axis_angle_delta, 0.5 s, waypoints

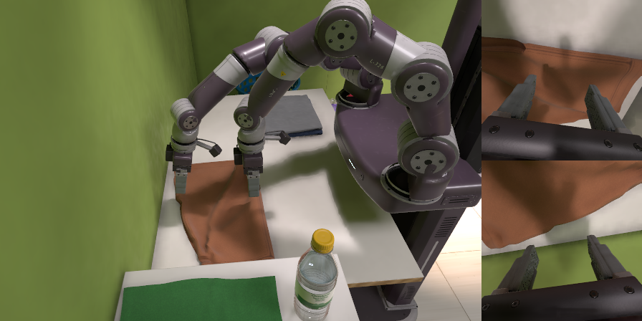R 618 0 129, 21 -1 -98, -1 100 -1, 72. L 414 51 146, 1 0 -100, 0 100 0, 72. Base. Camera 448 699 776, -1 -76 -65, -100 5 -5

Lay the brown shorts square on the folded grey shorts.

right position: 0.2 0.5 -0.2; rotation: 0.73 -0.36 -0.58 0.5; gripper: 7.2
left position: -0.4 -0.5 0.0; rotation: -0.54 0.42 -0.73 0.9; gripper: 7.3
base: 0.0 0.0 0.0
